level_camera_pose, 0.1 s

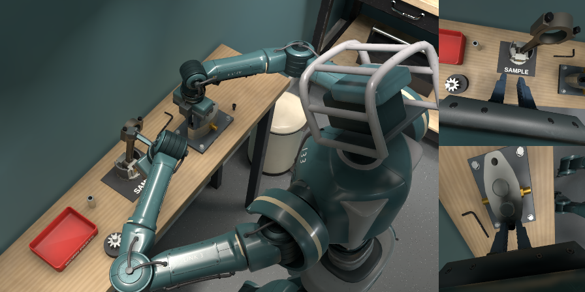R -29 1240 978, 0 100 0, 81 1 -59, 17. L -146 1163 768, -36 88 31, 66 0 75, 22. Base. Camera 1320, 3 81 58, 100 -4 0
R493810494500600500581501441017 L464791442464588531566500575022 B500500500

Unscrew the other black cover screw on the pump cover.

R493810494500600500575501434000 L463791442
